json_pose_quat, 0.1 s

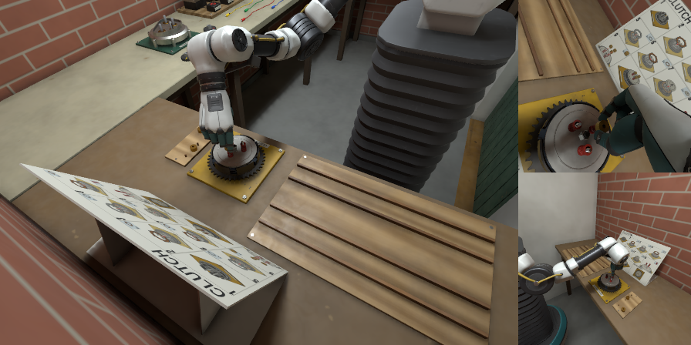R 550 -366 89, 0 0 -100, 78 62 0, 5, tips 14 32 124, 18 60 125, 6 44 65, -9 40 58, -21 40 53. Base. Camera 917 -18 558, -53 -38 -76, -52 85 -6
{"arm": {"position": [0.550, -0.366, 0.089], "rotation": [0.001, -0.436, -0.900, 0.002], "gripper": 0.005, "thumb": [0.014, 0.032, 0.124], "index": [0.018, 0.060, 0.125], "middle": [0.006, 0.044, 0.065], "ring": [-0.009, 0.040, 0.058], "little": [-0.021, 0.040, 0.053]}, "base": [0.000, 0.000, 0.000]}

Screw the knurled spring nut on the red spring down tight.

{"arm": {"position": [0.552, -0.365, 0.089], "rotation": [0.002, -0.637, -0.771, 0.001], "gripper": 0.000, "thumb": [0.019, 0.037, 0.123], "index": [0.017, 0.056, 0.124], "middle": [0.006, 0.045, 0.063], "ring": [-0.010, 0.041, 0.057], "little": [-0.021, 0.040, 0.052]}}
